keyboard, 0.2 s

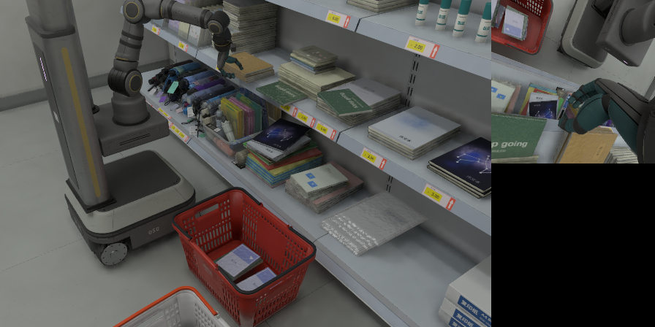R -35 664 1605, 69 65 31, -70 71 8, 32, tips 13 17 104, 18 62 105, 4 62 105. Base. Camera 1378, 0 56 83, 100 0 0

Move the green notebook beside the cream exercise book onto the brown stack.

> d19 s16 k2 q6 l6
